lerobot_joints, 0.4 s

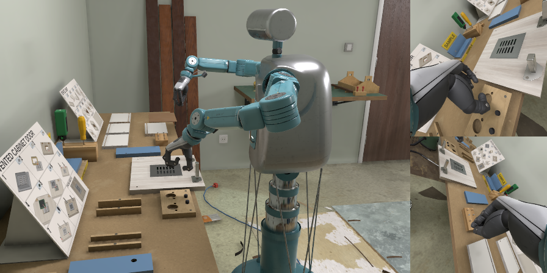R joints 81 71 -70 85 113 -70 -51, 500 -381 183, 0 1 -100, 50 87 1, 0, tips 8 40 123, 20 47 125, 3 51 126. L joints 111 90 -123 131 58 -42 34, 399 325 103, 0 -2 -100, -94 35 -1, 19, tips 17 -23 107, 17 -70 108, 6 -44 74. Torso joints 320. Base. Camera 189 1550 602, 9 -95 -29, -100 -10 1
{"right_j1.pos": 81.2, "right_j2.pos": 70.9, "right_j3.pos": -69.9, "right_j4.pos": 85.4, "right_j5.pos": 112.6, "right_j6.pos": -69.7, "right_j7.pos": -50.6, "right_grip.pos": 0, "right_thumb_x.pos": 8.3, "right_thumb_y.pos": 40.5, "right_thumb_z.pos": 123.2, "right_index_x.pos": 20.5, "right_index_y.pos": 47.5, "right_index_z.pos": 124.7, "right_middle_x.pos": 3.0, "right_middle_y.pos": 51.2, "right_middle_z.pos": 126.1, "left_j1.pos": 110.6, "left_j2.pos": 89.6, "left_j3.pos": -122.6, "left_j4.pos": 131.1, "left_j5.pos": 58.3, "left_j6.pos": -42.3, "left_j7.pos": 33.6, "left_grip.pos": 20, "left_thumb_x.pos": 16.8, "left_thumb_y.pos": -23.0, "left_thumb_z.pos": 106.6, "left_index_x.pos": 17.0, "left_index_y.pos": -70.2, "left_index_z.pos": 107.8, "left_middle_x.pos": 6.4, "left_middle_y.pos": -44.0, "left_middle_z.pos": 73.7, "t1.pos": 320.1, "forward.pos": 0.0, "left.pos": 0.0, "turn_left.pos": 0.0}

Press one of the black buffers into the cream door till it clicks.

{"right_j1.pos": 81.2, "right_j2.pos": 70.8, "right_j3.pos": -69.9, "right_j4.pos": 85.3, "right_j5.pos": 112.5, "right_j6.pos": -69.8, "right_j7.pos": -50.5, "right_grip.pos": 0, "right_thumb_x.pos": 7.7, "right_thumb_y.pos": 41.9, "right_thumb_z.pos": 122.7, "right_index_x.pos": 20.4, "right_index_y.pos": 47.3, "right_index_z.pos": 124.7, "right_middle_x.pos": 3.3, "right_middle_y.pos": 49.2, "right_middle_z.pos": 125.2, "left_j1.pos": 104.5, "left_j2.pos": 100.1, "left_j3.pos": -123.4, "left_j4.pos": 122.5, "left_j5.pos": 77.2, "left_j6.pos": -32.5, "left_j7.pos": -4.4, "left_grip.pos": 20, "left_thumb_x.pos": 16.7, "left_thumb_y.pos": -23.0, "left_thumb_z.pos": 106.5, "left_index_x.pos": 17.0, "left_index_y.pos": -70.3, "left_index_z.pos": 107.7, "left_middle_x.pos": 6.4, "left_middle_y.pos": -43.9, "left_middle_z.pos": 73.2, "t1.pos": 320.1, "forward.pos": 0.2, "left.pos": 0.0, "turn_left.pos": 0.0}
